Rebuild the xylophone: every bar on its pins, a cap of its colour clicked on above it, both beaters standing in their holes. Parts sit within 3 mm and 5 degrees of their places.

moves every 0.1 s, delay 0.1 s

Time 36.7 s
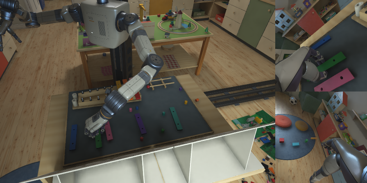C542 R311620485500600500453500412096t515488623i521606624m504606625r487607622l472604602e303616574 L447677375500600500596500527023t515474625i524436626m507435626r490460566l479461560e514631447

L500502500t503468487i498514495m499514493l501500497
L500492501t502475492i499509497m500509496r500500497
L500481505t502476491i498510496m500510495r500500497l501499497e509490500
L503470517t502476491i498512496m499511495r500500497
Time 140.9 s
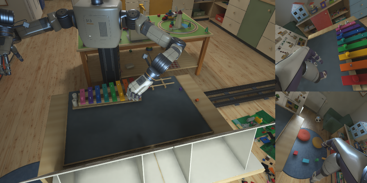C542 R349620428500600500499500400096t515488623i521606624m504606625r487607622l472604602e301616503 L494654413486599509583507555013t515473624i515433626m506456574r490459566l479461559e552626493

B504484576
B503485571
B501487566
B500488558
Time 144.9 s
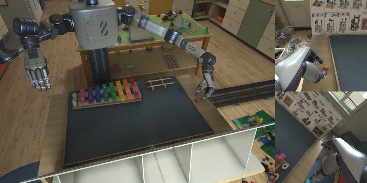C542 R396620404500600500538500407096t515488623i521606624m504606625r487607622l472604602e322616455 L584675436451583472449500586013t515473624i515433626m506456574r490459566l479461559e555633542

L495511497
L496512497500501500500t500496500i500506500
L497510499
L499505499i500506500
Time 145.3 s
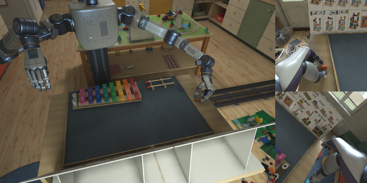C542 R396620404500600500538500407096t515488623i521606624m504606625r487607622l472604602e322616455 L583679435451583472450501587010t515471624i515436626m506456574r490459566l479461559e555634541

L499502500t500497500i501507499
Lt500497500i501506500
Lt500496500i501506500
L500501499t500495499i501505498
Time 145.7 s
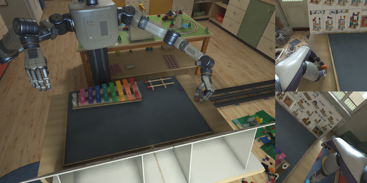C542 R396620404500600500538500407096t515488623i521606624m504606625r487607622l472604602e322616455 L583680435451583472450501587005t515469624i516441626m506456574r490459566l479461559e554635541

L498493499t501489497i502511495m500500497r500500497l500499498
L494484499501501498500t501483494i503516493l501500497
L483476499503504493500t501486495i502513495m500500497r500500497l501499497
L471475498506507489500t500492497i500507497m500500497r500500497l501499498
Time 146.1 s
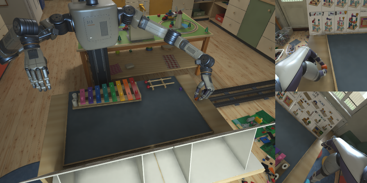C542 R396621404500600500538500407096t515488623i521606624m504606625r487607622l472604602e322616455 L581676435452584473451501587003t515468624i517443625m506456571r490459563l479461557e555634542

L461478497507509486500t500494498m500500497l501500498
L457480497508509484500t501492498i501508497m500500497r500500497l500500498
L455484497508510482500t501489497i502510497m500500497l500500498e505483501
L455485497507510482500t501488496i502512496m500500497r500499497l500500498
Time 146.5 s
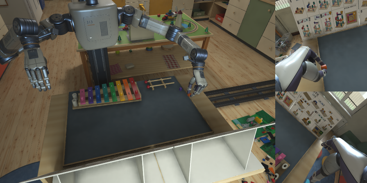C542 R396620404500600500538500407096t515488623i521606624m504606625r487607622l472604602e322616455 L567668434467593486461501592004t515468624i516443625m506456568r490459560l479460554e557629545

L455487497506510482500t501486496i502513495m500500497l500499498
L454488497506510482500t502485495i503515494m500500497r500499498
L453489497505510482500i503515494r499499498l500499499
L454491498505510482500m500499498l500499499
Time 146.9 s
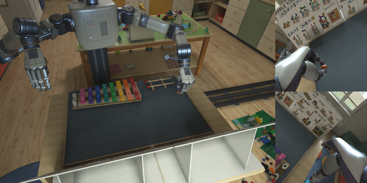C542 R396620404500600500538500407096t515488623i521606624m504606625r487607622l472604602e322616455 L551664434490599496474501597003t515468624i517443625m506456564r490458557l479459552e558624542

L455492498504510482500r499499499
L455492498503510482500
L454492498503510482500
L454494499503510481500
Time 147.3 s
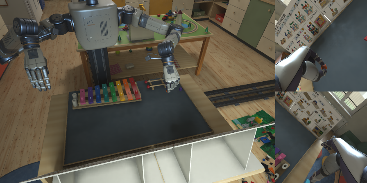C542 R396620404500600500538500407096t515488623i521606624m504606625r487607622l472604602e322616455 L535660433513599500487501599003t515467624i517443625m506455563r490458556l478458551e556623535

L454494499502510481500e489495472
L454495499501511481500
L454495499500510481500
L454497499500510481500
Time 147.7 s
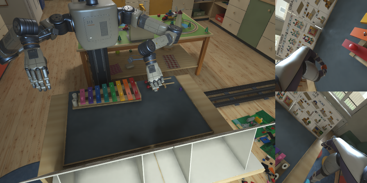C542 R396620404500600500538500407096t515488623i521606624m504606625r487607622l472604602e322616455 L518658433538593499501501600003t515467624i517443625m506455563r490458556l478458551e552622525

L455498499499510482500t502490497i500510496r500499499
L455499500499510482500t503489497i501511496
L455499500498510481500t502494498i500506498e476497468
L455501500497510481500t501494499e473497468
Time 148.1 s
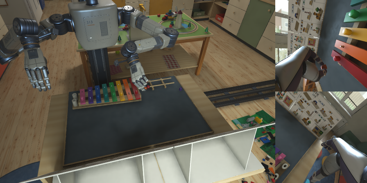C542 R396620404500600500538500407096t515488623i521606624m504606625r487607622l472604602e322616455 L502657433558581491514501599004t517468624i516443625m506455563r490457556l478458551e544622513

L456503500496510482500i500506498e471497469
L458507501496509483500r500500501
L466510501497508486500
L477512500498505490500
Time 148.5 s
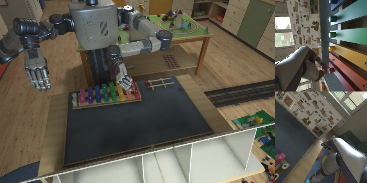C542 R396620404500600500538500407096t515488623i521606624m504606625r487607622l472604602e322616455 L486658433574564479527501596005t517468624i516443625m506455563r490457556l478458551e534621501

L489510500499503495500
L496505500
hold
hold
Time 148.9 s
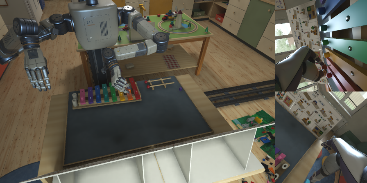C542 R396620404500600500538500407096t515488623i521606624m504606625r487607622l472604602e322616455 L482660432577558475530500595005t517468624i516443625m506455563r490457557l478458551e529623498

hold
L500494500t499493498m500500501
L500489500500499499500
L499491499502498497500
L497500499504497495500
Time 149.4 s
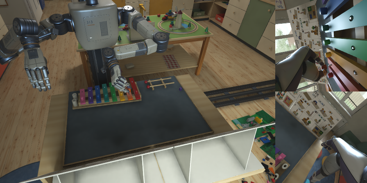C542 R396620404500600500538500407096t515488623i521606624m504606625r487607622l472604602e322616455 L482658432577558475530500595005t516468624i516442625m507455563r490457557l478458551e529622497

L497507499505496494500
L497509500504496495500
L498506500
hold
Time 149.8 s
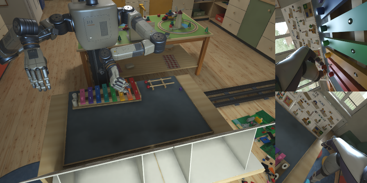C542 R396621404500600500538500407096t515488623i521606624m504606625r487607622l472604602e322616455 L481659432582554482525494596004t516468624i516442625m507455564r490457557l478458551e524622494

L500501500500500499500
hold
hold
L501500500500500501500
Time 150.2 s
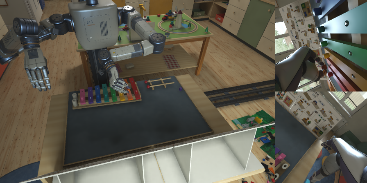C542 R396620404500600500538500407096t515488623i521606624m504606625r487607622l472604602e322616455 L481660432583553483525493597004t516468624i516442625m507455564r490457557l478458551e523622494

L501500500500501502500
L501501501499501503500
L501501501499502503500
L501502501
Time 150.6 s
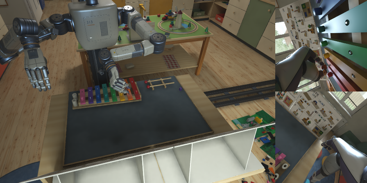C542 R396620404500600500538500407096t515488623i521606624m504606625r487607622l472604602e322616455 L481660432582555482526493596004t516468624i516442625m507455564r490457557l478458551e524622494

L500504500500501502500
L500506500500500501500
L500507500
L501506500
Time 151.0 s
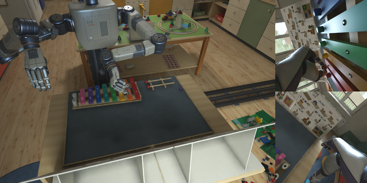C542 R396620404500600500538500407096t515488623i521606624m504606625r487607622l472604602e322616455 L481662433580557481527495596004t516468624i516442625m507455564r490457557l478458551e525623495

L500506500
L500505500
hold
hold
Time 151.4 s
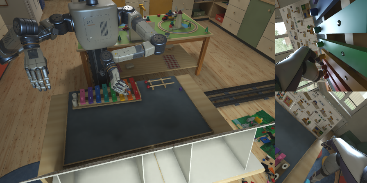C542 R396620404500600500538500407096t515488623i521606624m504606625r487607622l472604602e322616455 L481664433580557481527495596004t516468624i516442625m507455564r490457557l478458551e525625496

hold
Lt500497499i500503499
Lt501500500i500501500
Lt500502500i500498500
Lt500504500i499496500
Lt500506500i499492500m500500502r500500502l500501501
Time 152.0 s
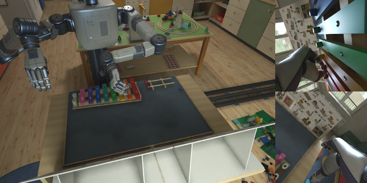C542 R396620404500600500538500407096t515488623i521606624m504606625r487607622l472604602e322616455 L481664433580557481527495596006t515469624i516441625m507455564r490457557l478458551e525625496

Lt500504500m500502504r500502503l500501504
Lt500501500m500503505r500501503l500501503
Lm500502505r500503504l501501505
L497495500m500501504r500502504l501501504
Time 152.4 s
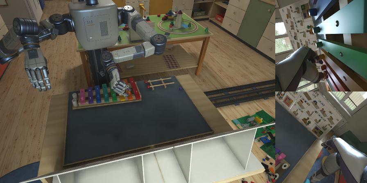C542 R396620404500600500538500407096t515488623i521606624m504606625r487607622l472604602e322616455 L481664433580557481527495596014t515474624i515434625m507457568r490458559l478460554e525625496

L492485501r500502504l501501504e496489494
L490477503500500503500m500500502r500500502e497489495
L492475504501500508500m500500502r500500502e504490500
L497480504503500514500m500499502l500500501
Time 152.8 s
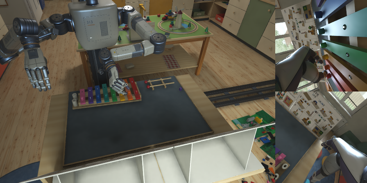C542 R396620404500600500538500407096t515488623i521606624m504606625r487607622l472604602e322616455 L479660433580557481527495596013t515473624i515433626m507458571r490461564l479461559e524622494

L502484503503500518500r500499502
L506488503504500520500
L507490503504500521500m499499501
L508492503504500521500
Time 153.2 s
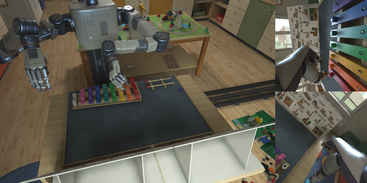C542 R396620404500600500538500407096t515488623i521606624m504606625r487607622l472604602e322616455 L478654435566573483528497596013t515473624i515433626m507457573r490460566l478461560e530622498

L509494503503500521500
L509497503503500521500
L510498502503500521500
L510500502503500521500
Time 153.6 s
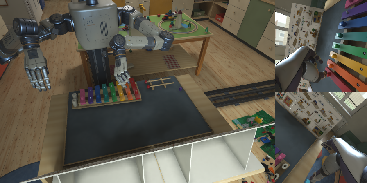C542 R396620404500600500538500407096t515488623i521606624m504606625r487607622l472604602e322616455 L480652436543589487529500596013t515473624i515433626m506457574r490460566l478461560e537624506

L511502502503500522500
L510506502503500521500e517508526
L510509502504500520500e515510526
L508512502503500517500
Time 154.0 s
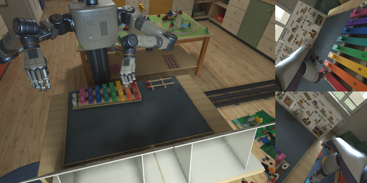C542 R396620404500600500538500407096t515488623i521606624m504606625r487607622l472604602e322616455 L483653437516598491528504596013t515473624i515433626m506457574r490460566l478461560e544628515

L506517501502500512500
L504517501501500507500
L502514500
L501509500
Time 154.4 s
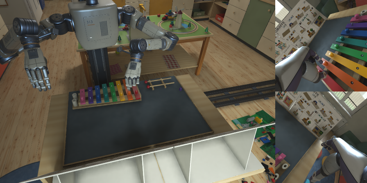C542 R396620404500600500538500407096t515488623i521606624m504606625r487607622l472604602e322616455 L485658437499600494527506596013t515473624i515433626m506457574r490460566l478461560e547633522

L500509500
L500513501
L501516501
L501517501
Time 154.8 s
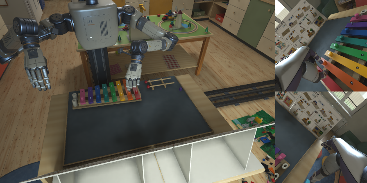C542 R396620404500600500538500407096t515488623i521606624m504606625r487607622l472604602e322616455 L485660437498600493527508596013t515473624i515433625m506457574r490460566l478461560e547634524

L501517501
hold
hold
L501512501i500500501
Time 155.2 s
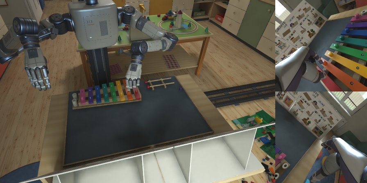C542 R396620405500600500538500407096t515488623i521606624m504606625r487607622l472604602e322616455 L485660437497600491527509596013t515473624i515434625m506457574r490460566l478461560e547635524

L501508501
L500504501
L501499501
L505493502i500499501
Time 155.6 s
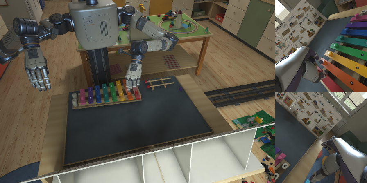C542 R396620404500600500538500407096t515488623i521606624m504606625r487607622l472604602e322616455 L485660437498600493527508596013t515473624i515433625m506457574r490460566l478461560e547634524

L513487503501499499500
L527485507500497500500
L541489511501496500500i500501499
L551496513501495500500
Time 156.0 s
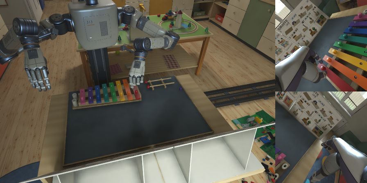C542 R396620404500600500538500407096t515488623i521606624m504606625r487607622l472604602e322616455 L492656439498600494525506597014t515473624i515432626m506457574r490460566l478461560e549632526

L555500514501495500500
L555504514500494500500e516491538
L556505514500494499500e515489538
L555508514501494499500
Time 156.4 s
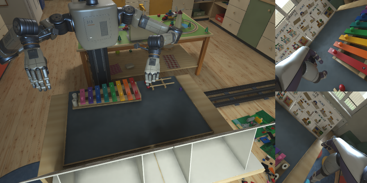C542 R396620404500600500538500407096t515488623i521606624m504606625r487607622l472604602e322616455 L512656444499600494518506598013t515473624i515433625m506457574r490460566l478461560e556629539

L555509514501495500500
L555511514501495500500
L555512514500495500500
L553514514500494500500
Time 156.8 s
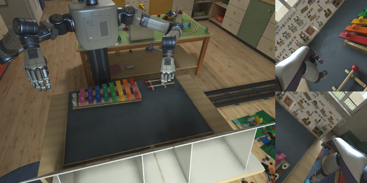C542 R396620404500600500538500407096t515488623i521606624m504606625r487607622l472604602e322616455 L533659449499600496511505599013t515473624i515433625m506457574r490460566l478461560e560625552

L553516513500494500500
L550519512501495500500
L547522512501496500500
L535522509500497499500
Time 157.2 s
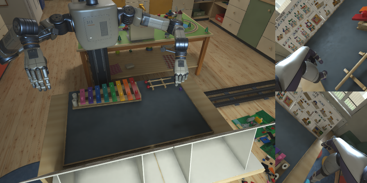C542 R396620404500600500538500407096t515488623i521606624m504606625r487607622l472604602e322616455 L553666454499600496504504600013t515473624i515433625m506457574r490460566l478461560e561624561

L523520506500498499500
L509512502
L503506501500499500500
hold
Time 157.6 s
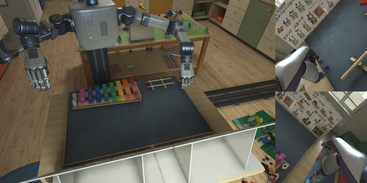C542 R396620404500600500538500407096t515488623i521606624m504606625r487607622l472604602e322616455 L561672456500600496502504600013t515473624i515433625m506457574r490460566l478461560e561625564

hold
hold
L500502499
L499505499
L499509499
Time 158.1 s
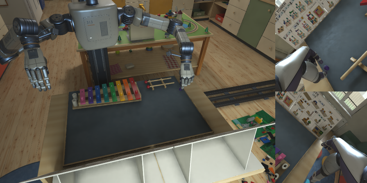C542 R396620404500600500538500407096t515488623i521606624m504606625r487607622l472604602e322616455 L561672456500600496501504600013t515473624i515433625m506457574r490460566l478461560e561625564

L499511500t500496500i500504500
L500509500
L500506500t500496500i500505500
Lt500497500i500505500
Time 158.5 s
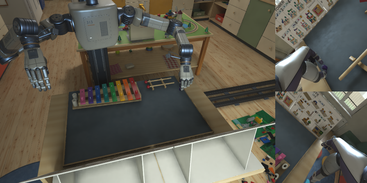C542 R396620404500600500538500407096t515488623i521606624m504606625r487607622l472604602e322616455 L561676456500600496501504600009t515471624i515436625m506457574r490460566l478461560e560626564

Lt500497500i500505500
L500500500t500497500i501505500
L500499500t500498499i500503499
L498491500t500492498i501509497m500500498r500500498l501500498
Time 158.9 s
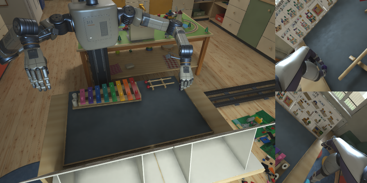C542 R396620404500600500538500407096t515488623i521606624m504606625r487607622l472604602e322616455 L561676456500600496501504600005t515468624i516440626m506457574r490460566l478461560e560626564

L494482498t501485495i502515494m500500497r500500497e502492499
L480476494t502483495i503515494l501500497
L464477490t502483494i503516494m500500497r500500497
L450479487m500500497r500500497l501500497
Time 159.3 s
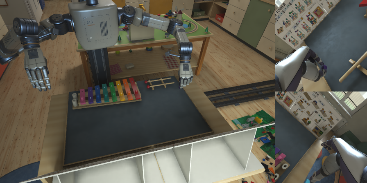C542 R396620404500600500538500407096t515488623i521606624m504606625r487607622l472604602e322616455 L558671455500600496501504600003t515467624i516442625m506456572r490460564l479461557e561624564

L444481485m500500497r500500497
L440484484t502484495m500500497r500500497l500500498
L439486484m500500497r500500497l500500498
L439487484
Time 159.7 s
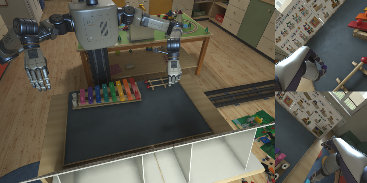C542 R396620404500600500538500407096t515488623i521606624m504606625r487607622l472604602e322616455 L538664450500600496501504600003t515467624i517442625m506456568r490460560l479461555e560626556

L439488484t503484495m500500497r500499497l500499498e490507460
L438489484
L438490484
L438491484i502515494m500499498r499499499l500499499
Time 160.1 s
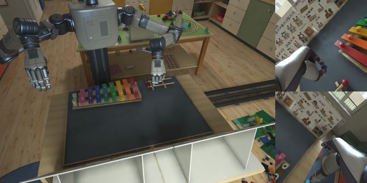C542 R396620404500600500538500407096t515488623i521606624m504606625r487607622l472604602e322616455 L515659444500600496501504600003t515467624i517442625m506456565r490459557l479460552e556629541

L439492483499500500500
L438492483
L438493484r500498499l500499499e470502452
L438494484
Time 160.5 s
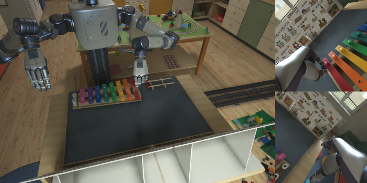C542 R396620404500600500538500407096t515488623i521606624m504606625r487607622l472604602e322616455 L492656438500600495501505600003t516467624i516442625m506455563r490459556l478459551e547632523

L439495484
L438496484
L438498484
L438499484
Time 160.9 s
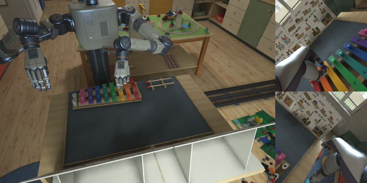C542 R396620404500600500538500407096t515488623i521606624m504606625r487607622l472604602e322616455 L468654432500600495501505600003t516467624i516442625m506455563r490457556l478458550e533633505

L438501484e453496466
L439505484e451496470
L443509485499500500500e454498476
L456514489
